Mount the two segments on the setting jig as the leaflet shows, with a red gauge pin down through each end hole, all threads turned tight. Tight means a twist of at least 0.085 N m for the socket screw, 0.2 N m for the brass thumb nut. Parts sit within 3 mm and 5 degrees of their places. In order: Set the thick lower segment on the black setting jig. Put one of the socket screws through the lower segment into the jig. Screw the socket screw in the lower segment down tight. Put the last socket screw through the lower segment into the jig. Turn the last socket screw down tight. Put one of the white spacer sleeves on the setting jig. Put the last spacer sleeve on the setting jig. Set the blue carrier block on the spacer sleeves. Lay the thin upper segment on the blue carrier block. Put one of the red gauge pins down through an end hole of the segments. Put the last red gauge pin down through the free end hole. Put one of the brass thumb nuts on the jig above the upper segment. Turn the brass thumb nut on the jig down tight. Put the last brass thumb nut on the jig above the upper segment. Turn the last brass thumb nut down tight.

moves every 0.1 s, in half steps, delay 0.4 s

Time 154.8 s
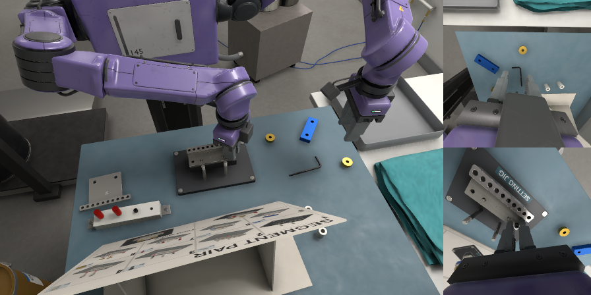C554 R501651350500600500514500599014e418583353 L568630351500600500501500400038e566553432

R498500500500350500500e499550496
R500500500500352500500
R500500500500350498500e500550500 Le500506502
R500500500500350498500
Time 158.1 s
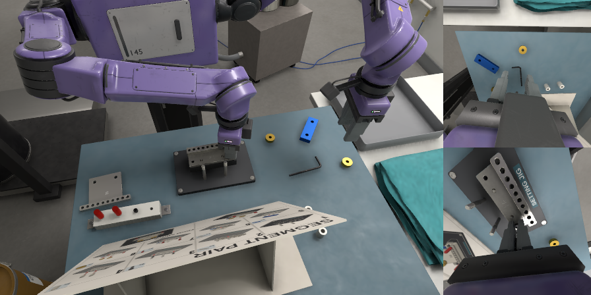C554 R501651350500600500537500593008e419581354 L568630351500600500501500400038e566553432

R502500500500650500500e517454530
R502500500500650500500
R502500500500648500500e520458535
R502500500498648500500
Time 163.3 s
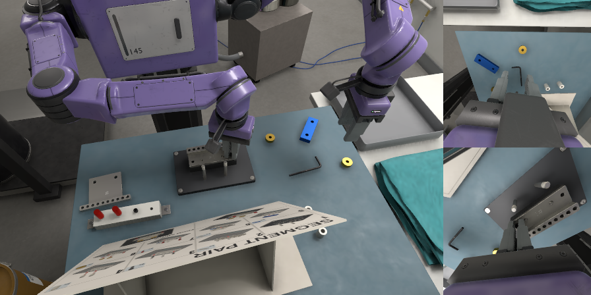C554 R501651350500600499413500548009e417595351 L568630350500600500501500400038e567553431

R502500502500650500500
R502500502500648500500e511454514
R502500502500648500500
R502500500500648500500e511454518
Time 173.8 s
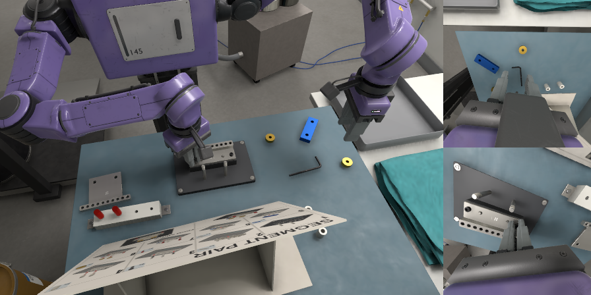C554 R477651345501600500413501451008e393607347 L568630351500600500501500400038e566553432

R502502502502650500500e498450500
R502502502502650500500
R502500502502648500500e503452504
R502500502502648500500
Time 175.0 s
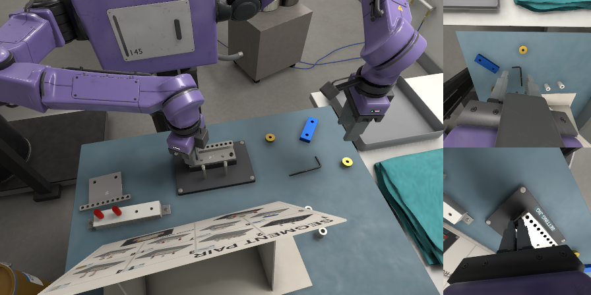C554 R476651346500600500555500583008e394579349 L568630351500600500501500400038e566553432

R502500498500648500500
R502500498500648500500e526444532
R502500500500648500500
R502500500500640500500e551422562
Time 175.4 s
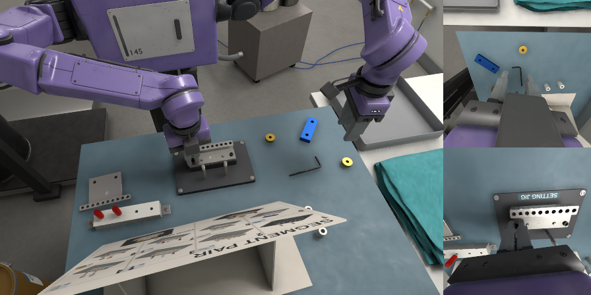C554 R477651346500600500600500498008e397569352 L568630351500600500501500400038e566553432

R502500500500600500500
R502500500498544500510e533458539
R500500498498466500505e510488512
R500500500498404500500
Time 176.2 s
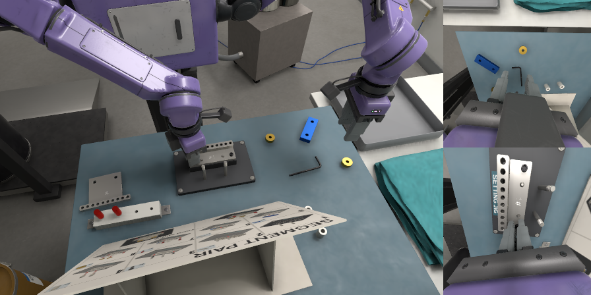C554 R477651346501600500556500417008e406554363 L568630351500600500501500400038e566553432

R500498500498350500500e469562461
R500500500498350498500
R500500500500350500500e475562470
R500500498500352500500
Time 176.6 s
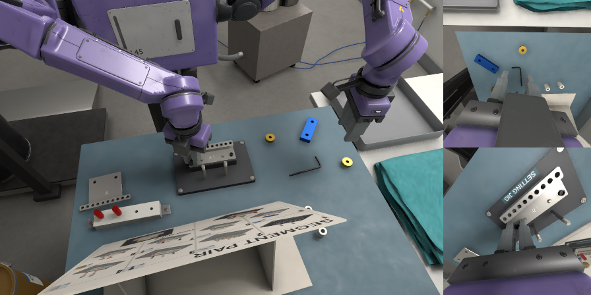C554 R477651346500600500600500500013e401562356 L568630351500600500501500400038e566553432

R498500498500352500500e482562477
R500500500498350500500
R498500500498350500500e485560482
R500500500500350500500
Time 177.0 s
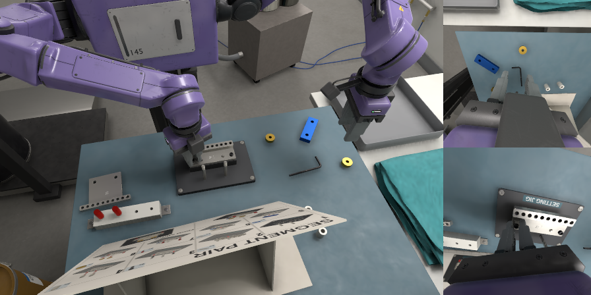C554 R477651346500600500571500571013e396572351 L568630351500600500501500400038e566553432

R500500500500352500500e490558488
R500500500500352500500
R500500500500350498500e497556492
R500500500500350498500e497556494
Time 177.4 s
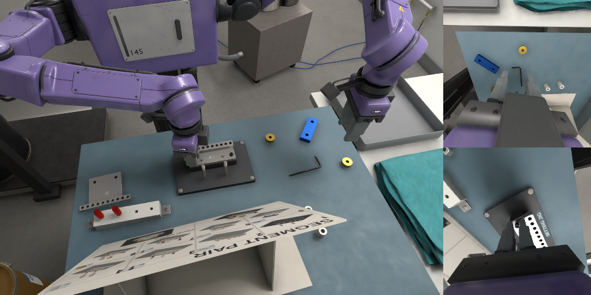C554 R477651346500600500478500598013e394582348 L568630351500600500501500400038e566553432

R500500500498350498500e499556496
R498500500498352500500e500554498 Le500500500
R498500500498350500500
R500500500498350500500e502554502
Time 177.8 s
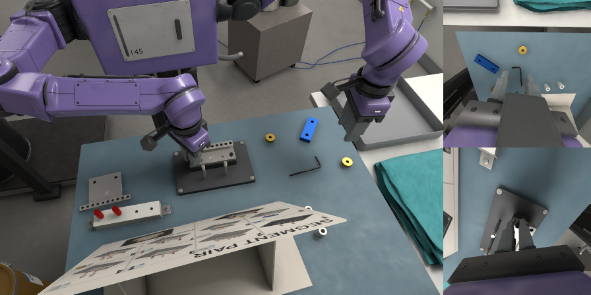C554 R477650345500600501410500544013e393592346 L568630351500600500501500400038e566553432

R500500500500350500500
R500500502500360500500e505554505
R500500500500400500500
R500500500500456500487
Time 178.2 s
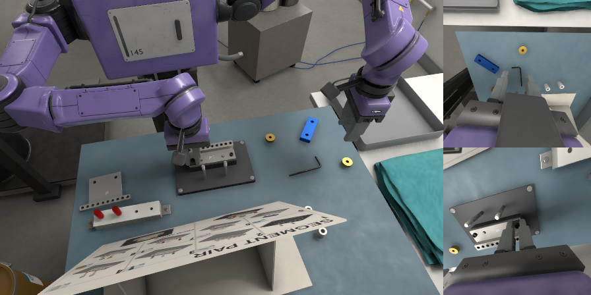C554 R477650345500600500410500457013e393601346 L568630351500600500501500400038e566553432

R500500500500532500500
R500500500500596500500e497470496
R500500500500634500500
R500500500500646500500e495452497
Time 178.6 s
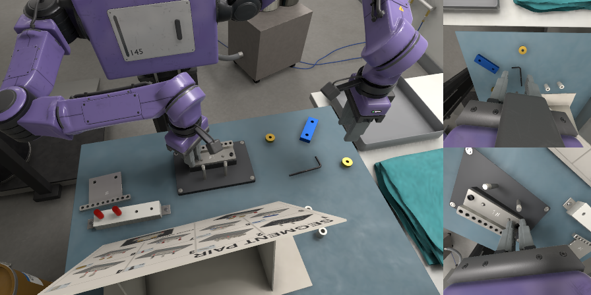C554 R477650345500600500452500412013e394608347 L568630350500600500501500400038e566553432

R500500500500648500500
R500500502500650500500e500448500
R500500502500650500500
R502500502502650500500e503448504
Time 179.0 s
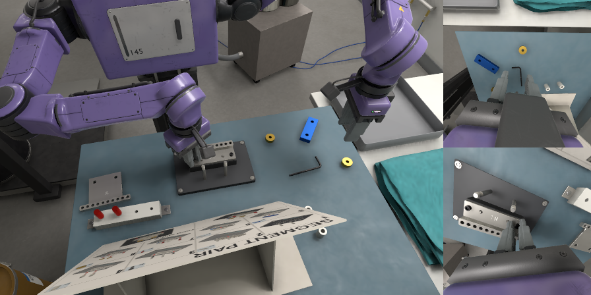C554 R477651345500600500409500458008e393601346 L568630351500600500501500400038e566553432

R502500502502650500500e503448506
R502500502502650500500
R502500502500650500500e508448509
R504500501500648500500
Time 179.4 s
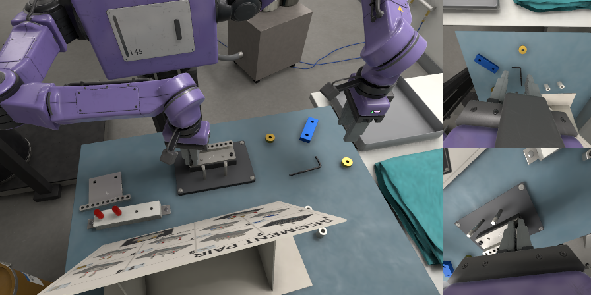C554 R476651345500600500411500545008e393591346 L568630350500600500501500400038e566553432

R504500501500648500500e510448512
R504500501502650500500
R504500499502650500500e513446518
R504500499502650500500
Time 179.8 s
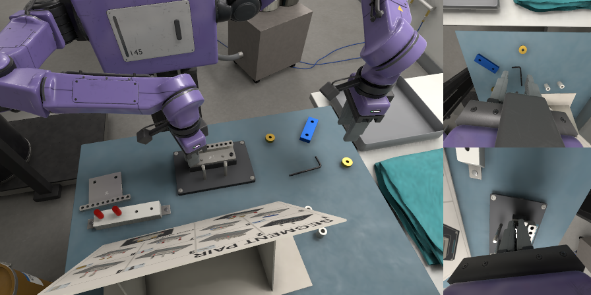C554 R476651345500600500479500598008e394582348 L568630351500600500501500400038e566553432

R504500499500650500500e518446523
R504500499500650500500
R504500497500650500500e523446531
R504500497500650500500
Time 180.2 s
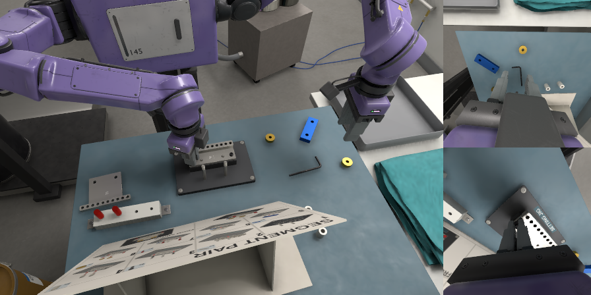C554 R476651346500600501563500577008e396572351 L568630351500600500501500400038e566553432

R502500498500650500500e531446537
R502500498498648500500e533446541
R502500498498648502500
R502500498500640502500e548444559
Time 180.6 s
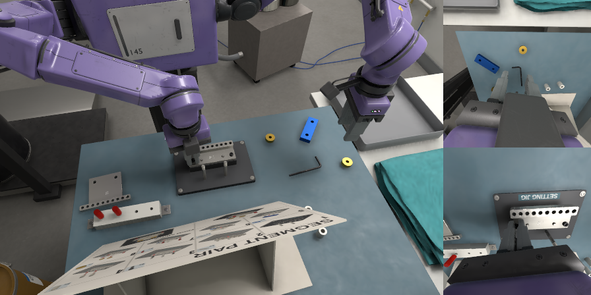C554 R476651346500600501600500499008e400562356 L568630351500600500501500400038e566553432

R502500498500600500500
R500500498498552500500
hold
hold
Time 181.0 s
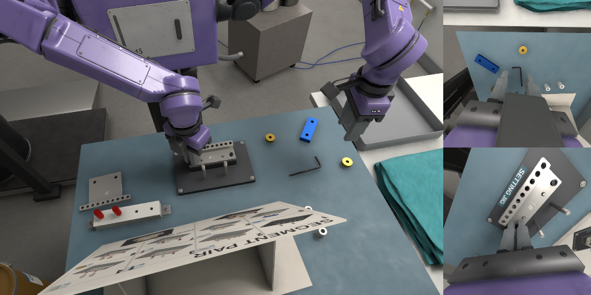C554 R477651346500600500570500429008e407553364 L568630351500600500501500400038e566553432

R500500498500500500500
R500500498500492500510
R500500500500450500505
R500500500500402500500
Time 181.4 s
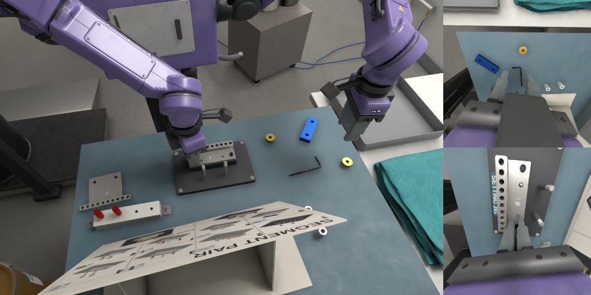C554 R477651346500600500543500410008e410550367 L568630351500600500501500400038e566553432

R498500502500366500500e462542454
R498500500500352498500
R498500500500350500500e459556450
R498500500498350500500
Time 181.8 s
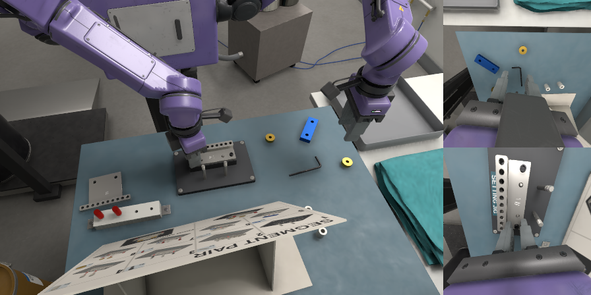C554 R477651345500600500556500417013e408552365 L568630351500600500501500400038e566553432

R500500500498350500500e469558461
R500500500500350500500
R500500500500352500500e474560468
R500500498500352500500
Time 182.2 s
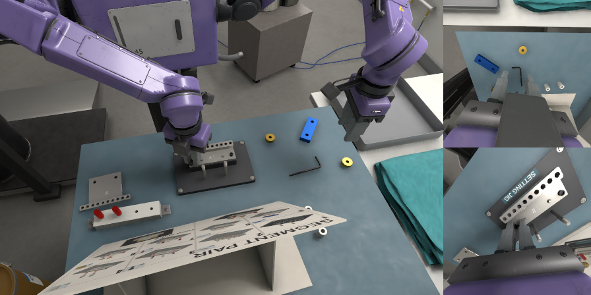C554 R477651346500600500599500489013e401560357 L568630351500600500501500400038e566553432

R500500500500352500500e479564473
R500500500500350500500
R500500500500350500500e485560480
R500502500498350498500
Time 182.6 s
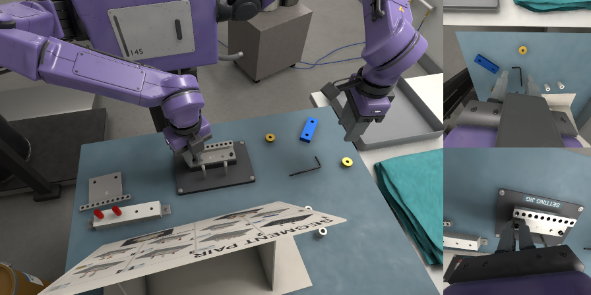C554 R477651346500600500571500571013e397570352 L568630351500600500501500400038e566553432

R500502500498352498500e487558486
R498500500498352500500
R498500500498350500500e496558490
R500500500500350500500
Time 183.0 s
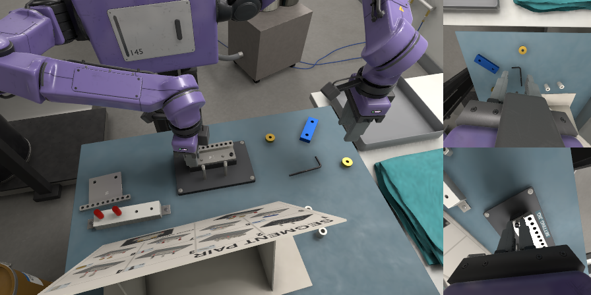C554 R477651345500600500489500599013e394580348 L568630351500600500501500400038e566553432

R500500500500350500500e497558494
R500500500500352500500
R500500500500350500500e500558498 Le502502500
R500500500498350500500
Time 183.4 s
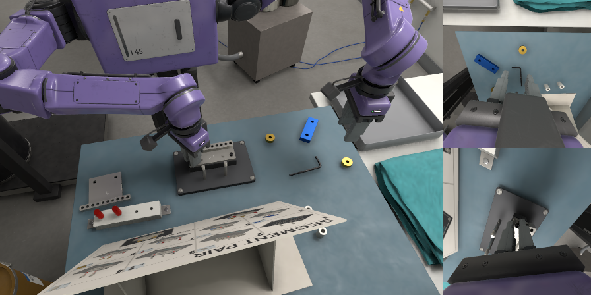C554 R477651345500600500416500554013e393590346 L568630351500600500501500400038e566553432

R500502500498350498500e500558502
R500500500500360498500
R500500500500400500500e503540504
R500500500500456500487
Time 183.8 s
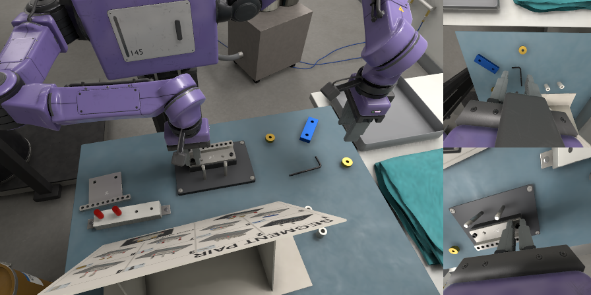C554 R477651345500600500405500468013e393599346 L568630351500600500501500400038e566553432

R500500502500532500500
R500500502500594500500e495464497
R500500500500634500500e497450496
R500500502500648500500e497452496
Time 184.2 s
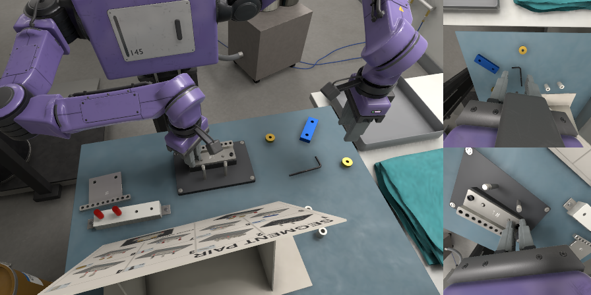C554 R477651345500600500454500411013e393606346 L568630350500600500501500400038e567553432

R500500502500650502500
R500500502502650502500e502446502
R500500502502650500500
R502500502502650500500e505448505
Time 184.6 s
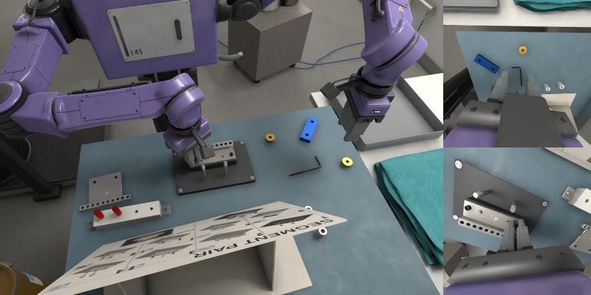C554 R477651345501600500415501448008e393599346 L568630350500600500501500400038e567553432

R502500502500650500500e507448507
R502500502502650500500
R504500501500650500500e508448511
R504500501500648500500
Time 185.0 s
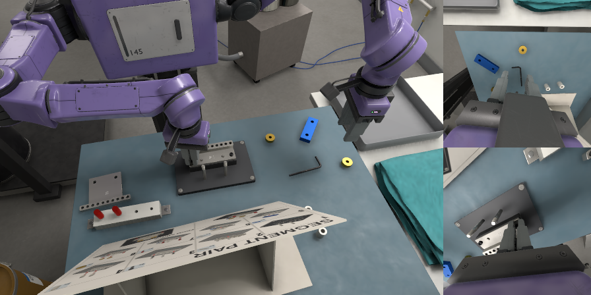C554 R476651345500600500411500545008e393589346 L568630350500600500501500400038e567553432

R504500501500648500500e513448514
R504500501502650500500
R504500499502650500500e515446520
R504500499500650500500
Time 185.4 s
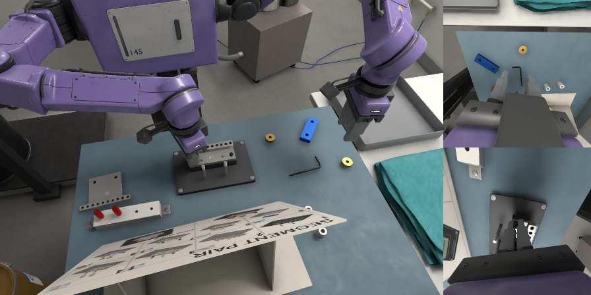C554 R476651345500600500479500598008e394580348 L568630351500600500501500400038e567553432

R504500499500650500500e521446527
R504500499500650500500
R504500497500650500500e526446532
R504500497500650500500
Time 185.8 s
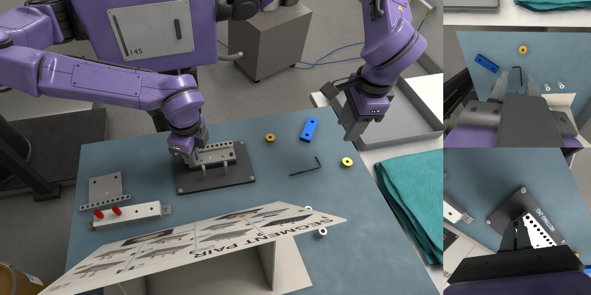C554 R476651346500600501563500577008e397570352 L568630351500600500501500400038e567553432

R504500497498650500500e533448539
R502500498498650500500
R502500498500648500500e538452546
R502500498500640500500
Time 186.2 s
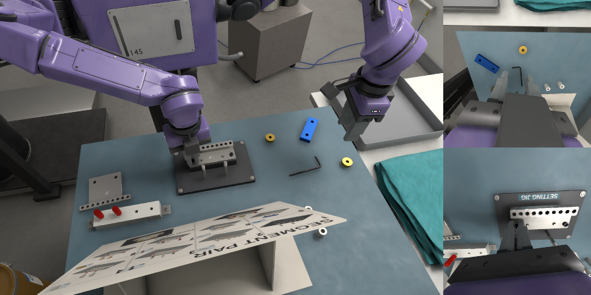C554 R476651346500600501599500510008e401560357 L568630351500600500501500400038e567553432

R502500498500600500500
R500500498498544500510
R500500498498468500506
R500500500498406500500
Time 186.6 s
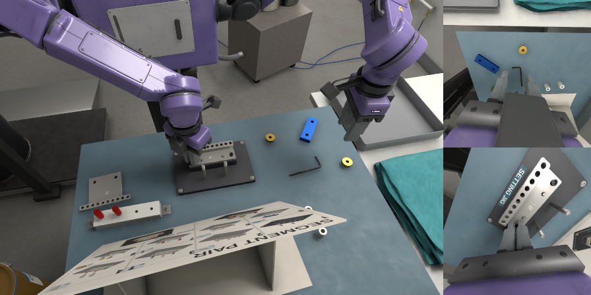C554 R477651346501600501563500422008e408552365 L568630351500600500501500400038e567553432

R498500500500366500500e464540455
R498500500500352500500
R498500500500350500500e459556450
R500500500498350500500
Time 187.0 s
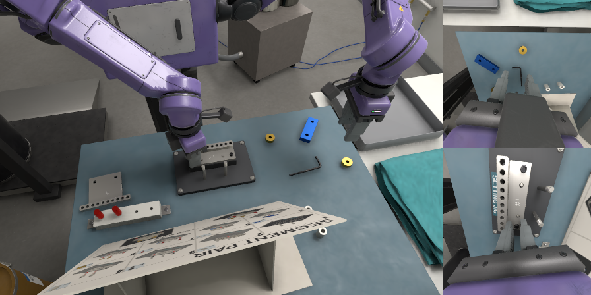C554 R477651345500600500563500422014e409551366 L568630351500600500501500400038e567553432

R500500500498350500500e466560457
R500500500500350500500
R500500498500352500500e472562464
R500500498500352500500
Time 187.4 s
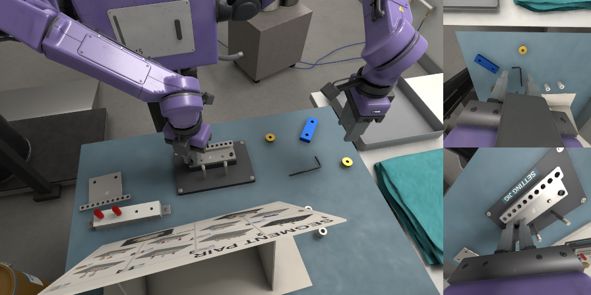C554 R477651346500600500600500500014e402560358 L568630351500600500501500400038e567553432

R500500500500352498500e482558475
R500500500500350500500e482556479
R498500500498350500500e485560480
R498500500498350500500
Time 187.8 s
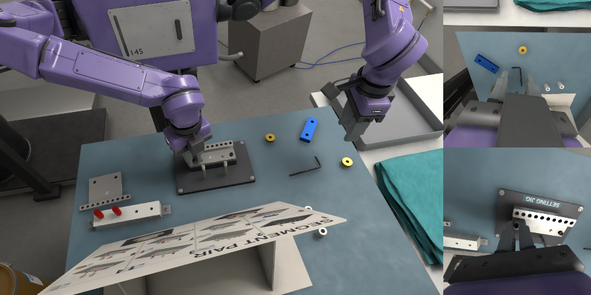C554 R477651345500600500563500578014e397570352 L568630351500600500501500400038e567553432

R500500500498350500500e489558486
R500500500500352500500
R500502500500352500500e492560489
R500502500500352500500
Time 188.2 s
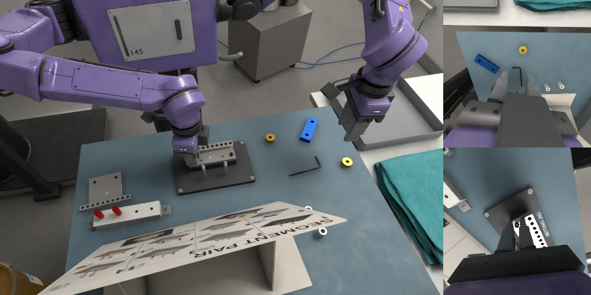C554 R477651345500600500478500598014e394580348 L568630351500600500501500400038e567553432

R500502500500350498500e493560493
R500500500500350498500
R500500500500350498500e498556498
R498500500498350500500e500552500
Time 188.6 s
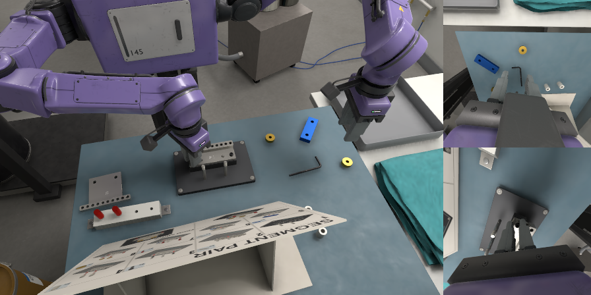C554 R477651345500600500416500554014e393589346 L568630351500600500501500400038e567553432

R500500500498350500500e502556502
R500500500498358500500
R500500500500400500500
hold
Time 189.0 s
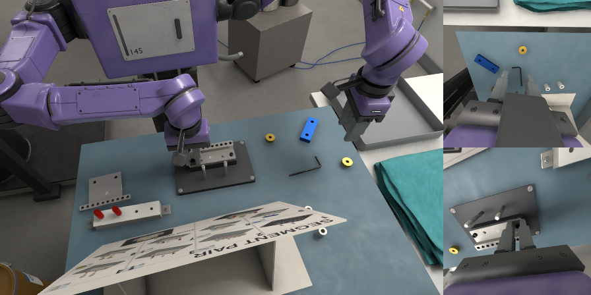C554 R477651345500600500410501457014e393599346 L568630351500600500501500400038e567553432

R500500500500484500500
hold
hold
R500500502500550500486e496488499
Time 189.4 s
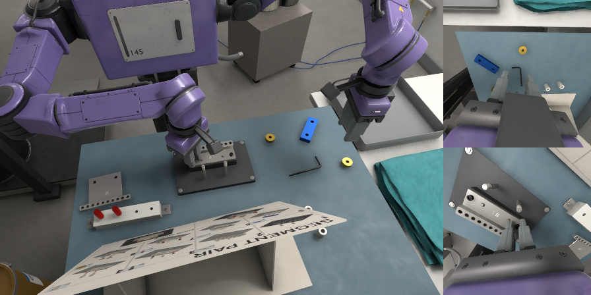C554 R477651345500600500453500412014e393605346 L568630351500600500501500400038e567553432

R498500502500600500500e498474498
R498500500500638500500
R498500502502648500500e498448498 Le500494498
R500500502502650500500
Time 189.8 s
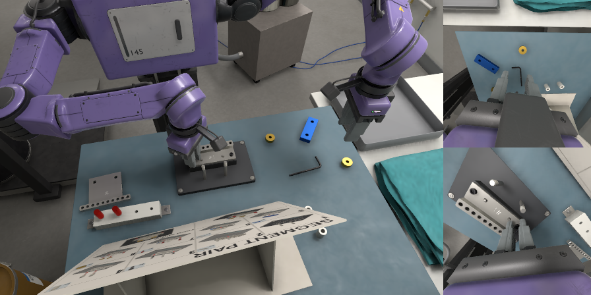C554 R477651345500600500451500413009e393604346 L568630351500600500501500400038e567553432

R500500502502650500500e502448502
R500500502502650502500
R502500502502650502500e503450506
R502500502502650500500
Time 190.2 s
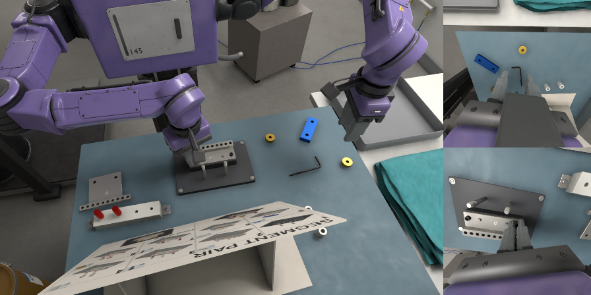C554 R477651345501600500405501468008e392596346 L568630350500600500501500400038e567553431

R502500502500650500500e508448509
R504500501500650500500
R504500501500650500500e513446514
R504500501502650500500
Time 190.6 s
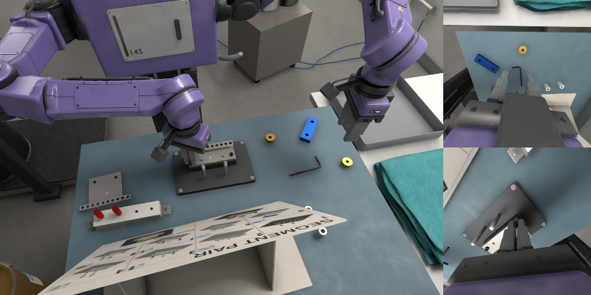C554 R476651345500600500423500563008e393587347 L568630351500600500501500400038e566553432

R504500501502650500500e515444520
R504498499502650500500e518444521
R504498499500650500500
R504498499500650500500e523444527
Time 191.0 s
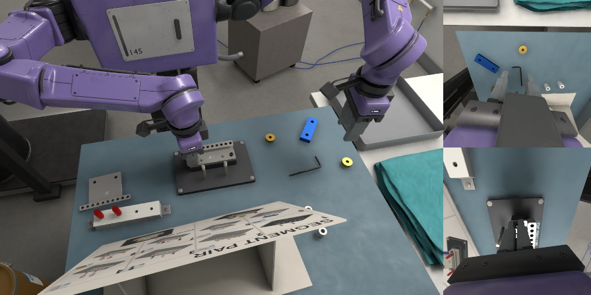C554 R476651345500600500490500600008e395577349 L568630351500600500501500400038e566553432

R504498497500650500500
R504498497500650500500e528446534
R504498497500650500500
R504498497498650500500e534448543
